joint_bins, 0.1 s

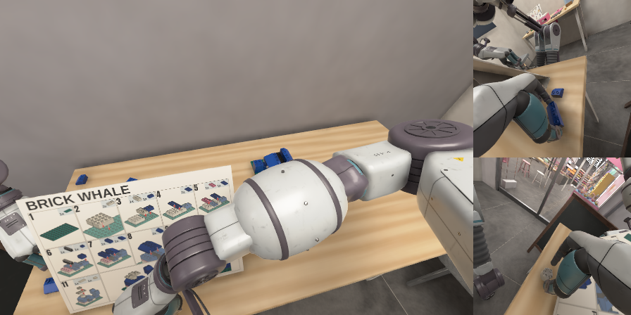R joints 108 12 -107 134 63 -48 9, 242 190 56, -1 -1 -100, -47 88 0, 23, tips 21 28 153, 22 88 155, 9 54 93. L joints 100 104 -100 116 117 -76 -119, 311 537 32, 1 1 -100, 49 87 1, 35, tips 21 -20 153, 22 -97 155, 9 -54 87. Torso joints 403. Base. Head 11 46. Camera 227 15 595, 68 13 -72, 19 -98 0

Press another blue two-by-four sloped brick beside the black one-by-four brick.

128 128 128 128 128 128 128 50 128 128 128 128 128 128 128 128 128 135 130 131 128 131 121 135 44 128 128 128 128 128 128 128 128 127 128 128 128 128 128 128
